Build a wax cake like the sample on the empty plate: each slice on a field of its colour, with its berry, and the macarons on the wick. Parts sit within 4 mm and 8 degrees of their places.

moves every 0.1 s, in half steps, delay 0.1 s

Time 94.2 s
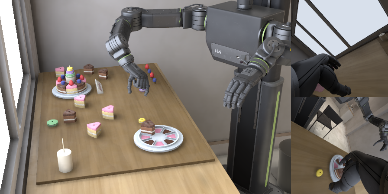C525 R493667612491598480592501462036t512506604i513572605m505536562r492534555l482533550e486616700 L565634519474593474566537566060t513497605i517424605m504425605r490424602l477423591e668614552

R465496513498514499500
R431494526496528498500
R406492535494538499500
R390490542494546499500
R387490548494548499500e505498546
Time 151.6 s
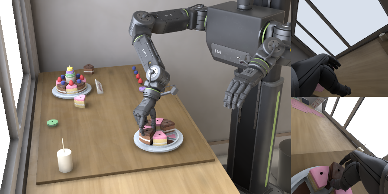C525 R502683565509598482433492426026t513513604i513566605m505538553r491535547l482535543e497613659 L566634519474593474566537566060t513497605i517424605m504425605r490424602l477423591e668614552

hold
hold
R503500506499500502500
R507502508
R509504512
R511506513499502502500
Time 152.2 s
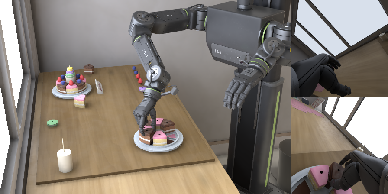C525 R502684566508598482433492426026t513513604i513566605m505538553r491535547l482535543e497613660 L566634519474593474566537566060t513497605i517424605m504425605r490424602l477423591e668614552

R509506512
R509504512
R508502511503500499500
R503502506507500495500
R499504502512500491500
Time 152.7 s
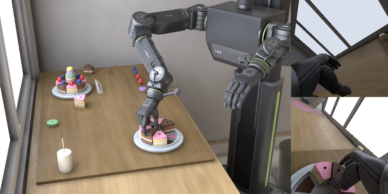C525 R504685568508598483433493426026t513513604i513566605m505538553r491535547l482535543e496613660 L566634519474593474566537566060t513497605i517424605m504425605r490424602l477423591e668614552

R496506498512500491500e510492485
R496508498
hold
hold
hold
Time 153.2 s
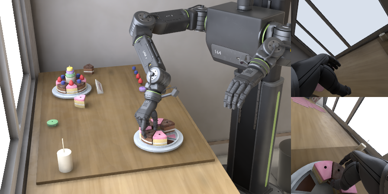C525 R504686568512599488433500426026t513513604i513566605m505538553r491535547l482535543e498613658 L566634519474593474566537566060t513497605i517424605m504425605r490424602l477423591e667615552

hold
Ri501485497r500501500
Rt500507499i500493499
R501500503t500499500i500501500r500499500
Rr500499500
Rt500498500i500501500
Rt500498500i500502500
Rt500497500i500503500
Rt500495500i500505500m500499504r500500502l500500502
Rt500496500m500499506r500499505l500498504
Ri500502500m500499506r500499504l500499503
